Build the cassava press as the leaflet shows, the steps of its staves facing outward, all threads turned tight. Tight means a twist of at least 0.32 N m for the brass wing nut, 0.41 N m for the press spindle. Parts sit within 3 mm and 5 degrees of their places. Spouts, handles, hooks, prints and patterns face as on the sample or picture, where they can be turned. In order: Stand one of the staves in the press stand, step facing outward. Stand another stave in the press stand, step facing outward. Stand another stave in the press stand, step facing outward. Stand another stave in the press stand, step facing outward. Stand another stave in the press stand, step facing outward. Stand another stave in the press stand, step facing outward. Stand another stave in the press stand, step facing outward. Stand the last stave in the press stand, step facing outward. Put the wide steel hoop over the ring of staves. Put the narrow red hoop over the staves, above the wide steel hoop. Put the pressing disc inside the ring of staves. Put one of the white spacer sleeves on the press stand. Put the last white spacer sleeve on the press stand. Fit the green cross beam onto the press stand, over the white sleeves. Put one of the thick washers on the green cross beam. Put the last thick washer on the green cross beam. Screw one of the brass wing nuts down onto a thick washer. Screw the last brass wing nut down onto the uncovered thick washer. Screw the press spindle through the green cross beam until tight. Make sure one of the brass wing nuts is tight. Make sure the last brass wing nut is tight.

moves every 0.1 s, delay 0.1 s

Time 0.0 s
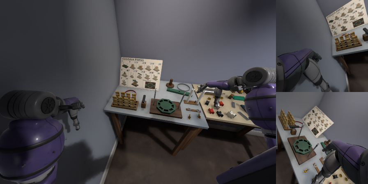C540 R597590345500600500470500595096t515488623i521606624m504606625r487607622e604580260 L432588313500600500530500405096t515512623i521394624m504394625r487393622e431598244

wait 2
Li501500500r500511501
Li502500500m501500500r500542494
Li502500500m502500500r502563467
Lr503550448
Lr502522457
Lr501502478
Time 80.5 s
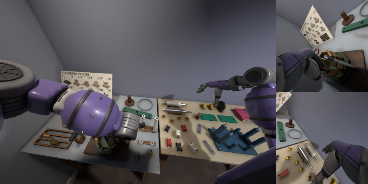C540 R597590345500600500470500595096t515488623i521606624m504606625r487607622e604579260 L464613299470593476562500421006t515464625i524445625m506443625r490460565e430527286

hold
hold
hold
hold
L500500500500498501500
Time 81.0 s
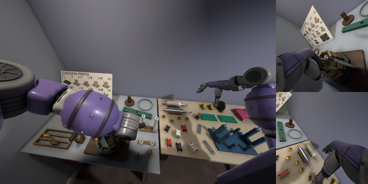C540 R597590345500600500470500595096t515488623i521606624m504606625r487607622e604579260 L464613299471593477562500421006t515464625i524445625m506443625r490460565e430527286

L500501501499496501500
L500502501499495501500
L500502501499494501500
L500501500499495501500
L500502500
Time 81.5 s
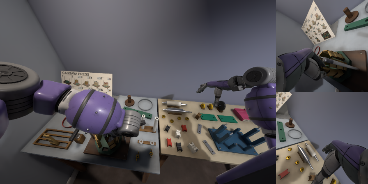C540 R597590345500600500470500595096t515488623i521606624m504606625r487607622e604579260 L464613299471592472568500427006t515464625i524445625m506443625r490460565e432529286

L500504501500499500500
L500506500
L500506500
L500506500
hold
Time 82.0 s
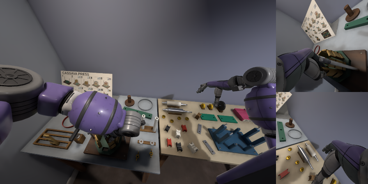C540 R597590345500600500470500595096t515488623i521606624m504606625r487607622e604579260 L464616299471592472569500428006t515464625i524445625m506443625r490460565e432531286

hold
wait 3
L500498500
L500496500
L500496500
hold
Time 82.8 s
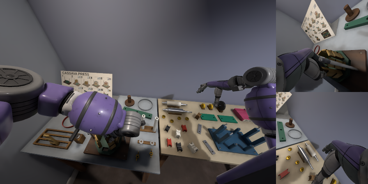C540 R597590345500600500470500595096t515488623i521606624m504606625r487607622e604579260 L464615299471592472569500428006t515464625i524445625m506443625r490460565e432530286

hold
hold
hold
L499501500500499499500
L499501499
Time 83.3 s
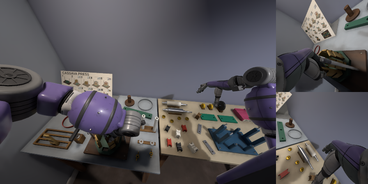C540 R597590345500600500470500595096t515488623i521606624m504606625r487607622e604579260 L464615299471592472569500428006t515464625i524445625m506443625r490460565e432530286

L499501499
L500502500501500499500
L500505500
L500506500
L500506500
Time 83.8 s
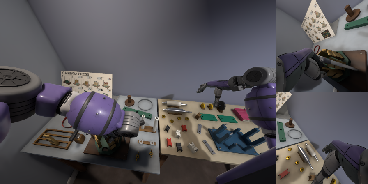C540 R597590345500600500470500595096t515488623i521606624m504606625r487607622e604579260 L463616299473592473570499428006t515464625i524445625m506443625r490460565e431532286

L500504500
L500502500
hold
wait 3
L500503500
L500506500
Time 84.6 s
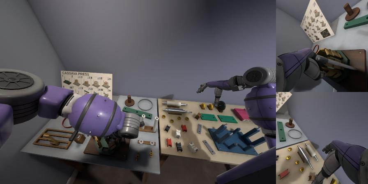C540 R597590345500600500470500595096t515488623i521606624m504606625r487607622e604579260 L463618299473592473570499428006t515464625i524445625m506443625r490460565e431533286

L500507500
L500506500t500498499i500501500
L500504500t500499500e503500501
L500502500t500501500i500499500m500499500
Lt500502500m500498500
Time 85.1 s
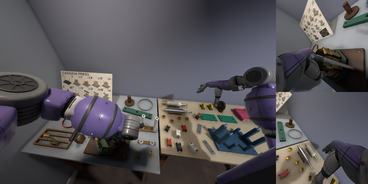C540 R597590345500600500470500595096t515488623i521606624m504606625r487607622e605579260 L463621299473592473570499428006t515465625i524445626m506443625r490460565e432534286

L500499500t500502500i500497500m500497500
L500493500t500503500i500497500m500497500
L499484500t500504500i500494500m500496500r500500501
L496471499500501500500t500503500
L490461498501503498500
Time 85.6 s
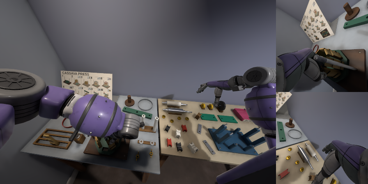C540 R597590345500600500470500595096t515488623i521606624m504606625r487607622e604579260 L463618299473592473570499428014t515468625i524441625m506439625r490460565e431532286

L474461495504507495500e461464481
L457468492506511492500e442463466
L446481489507514490500e428473449
L440491488508516488500e421484429
L438496490508517488500e425489412
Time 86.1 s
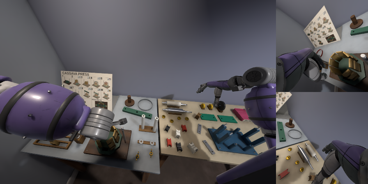C540 R597590345500600500470500595096t515488623i521606624m504606625r487607622e604580260 L444601296482597487555499416018t515470625i524437625m506437625r490460566e398514263

L441498493507516488500e438500400
L441499497505516487500e451512391
L441501501504516487500e469526397
L443501505504515487500e484534414
L451500508504513488500
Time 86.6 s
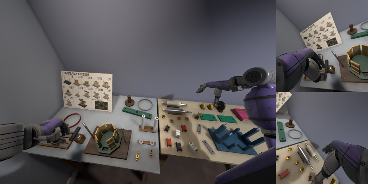C540 R597590346500600500470500595096t515488623i521606624m504606625r487607622e604580261 L413601295503600499527498404018t515470625i524437625m506437625r490460566e377522212

L457500510503512489500
L462500511502511491500e501507491
L462502512502511492500e500506502
L464506511501510492500e500506512
L465509511501510491500e499507520
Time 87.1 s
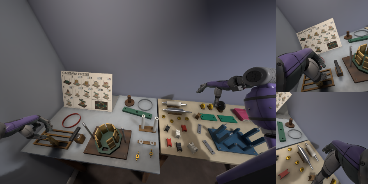C540 R597590345500600500470500595096t515488623i521606624m504606625r487607622e604579260 L391601300522598500506499400018t515470625i524437625m506437625r490460566e376527207

L467511512500510491500e500511525
L471520512501510492500e501518530
L475532510501509493500e503526535
L483534506500506496500e504527527
L493524502500502498500e503521513
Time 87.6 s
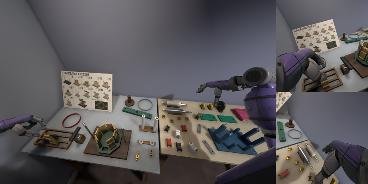C540 R597590345500600500470500595096t515488623i521606624m504606625r487607622e604580260 L376612305536593496489500401018t515470625i524437625m506437625r490460566e377538222

L498512499
L500504499
hold
hold
hold
hold
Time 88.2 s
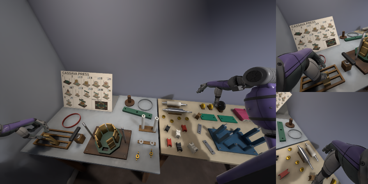C540 R597590345500600500470500595096t515488623i521606624m504606625r487607622e604579260 L375617305537593496488500401018t515470625i524437625m506437625r490460566e378540223

hold
L500505500
L500510500
L500513500
L500515500t500496500i500503500m500502501e503513502
L500513500t500494500i500505500m500504501e503513501
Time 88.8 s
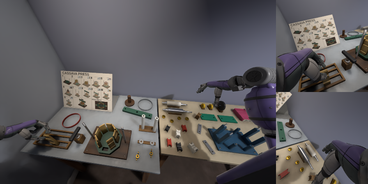C540 R597590345500600500470500595096t515488623i521606624m504606625r487607622e604580260 L375622305537593496488500401017t515469625i524438626m506437625r490460566e378544225

L500510500t500494500i500506500m500505500e502509500
L500505500t500494500i500506500m500506500
L500502500t500495500i500506500m500506500
Lt500500499i499501500m500503500
Lt500498499i499501499m500500499
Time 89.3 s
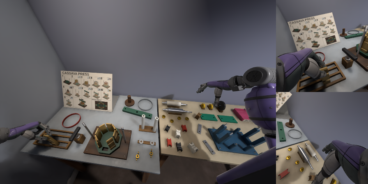C540 R597590345500600500470500595096t515488623i521606624m504606625r487607622e604579260 L375624305537593496488500401005t515464625i525445626m506444626r490460566e379546225

Lr500500499
hold
L500499500
L500493500
L500485500
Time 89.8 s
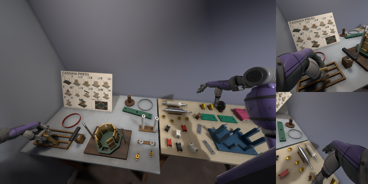C540 R597590345500600500470500595096t515488623i521606624m504606625r487607622e604579260 L375624305537593495488500401006t515464625i524444626m506442626r490460565e379546225

L500471500
L501460500
L502456498
L507457494
L518467485
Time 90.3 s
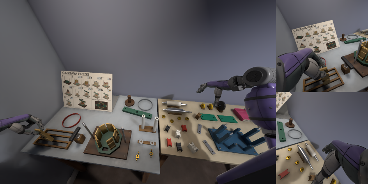C540 R597590345500600500470500595096t515488623i521606624m504606625r487607622e604579260 L376606305537593496489500401006t515464625i524444626m506442626r490460565e377539219

L531476476
L542487467
L547494464
L553498466
L557499471
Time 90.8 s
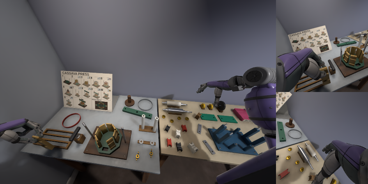C540 R597590345500600500470500595096t515488623i521606624m504606625r487607622e604579260 L398597288536593496489500401006t515464625i524444626m506442626r490460565e378533195

L561500482
L563500493
L563500505
L560500515e493505538
L558502522
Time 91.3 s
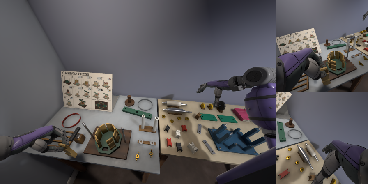C540 R597590345500600500470500595096t515488623i521606624m504606625r487607622e604579260 L431597286537593495488500401006t515464625i524444626m506442626r490460565e377534200

L556503524
L547509520
L535515516
L520526509
L507533504
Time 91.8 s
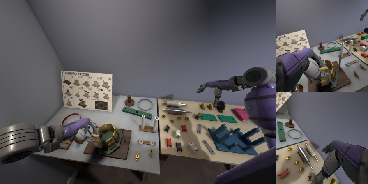C540 R597590345500600500470500595096t515488623i521606624m504606625r487607622e604580260 L453602296537593495488500401006t515464625i524444626m506442625r490460565e377539222

L499531500
L499520500
L499509500
hold
hold
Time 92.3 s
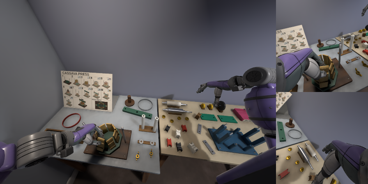C540 R597590345500600500470500595096t515488623i521606624m504606625r487607622e604580260 L454613296537593495488500401006t516464625i524444626m506443625r490460565e379546226

hold
hold
hold
hold
L499501500501500498500
L499501501501500495500
